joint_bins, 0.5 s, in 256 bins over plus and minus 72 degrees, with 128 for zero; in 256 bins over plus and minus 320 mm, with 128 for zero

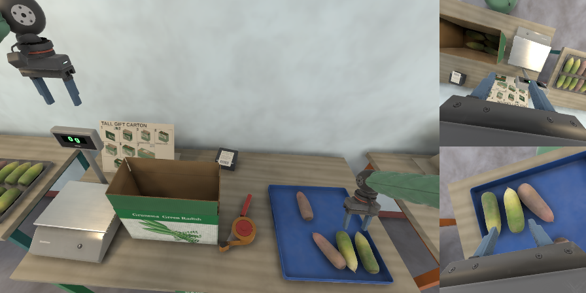R joints 73 83 -120 73 107 -68 5, 433 -879 139, -37 15 -92, 37 93 0, 65. L joints 92 28 -82 86 93 -102 40, 851 55 618, -7 3 -100, 34 94 0, 70. Torso joints 922. Base. Camera 235 -224 915, 70 -23 -68, -29 -96 2

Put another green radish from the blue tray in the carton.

114 122 127 125 133 142 124 150 128 128 128 128 128 128 128 163 128 128 128 128
